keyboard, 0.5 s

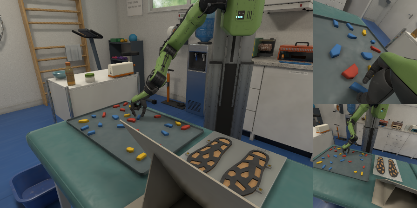R -103 425 943, -1 100 0, -99 -1 15, 13, tips 15 27 124, 15 67 125, 6 44 74, -10 40 66. Base. Camera 452, -1 36 93, 100 2 0

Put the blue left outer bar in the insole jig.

> f10 l1
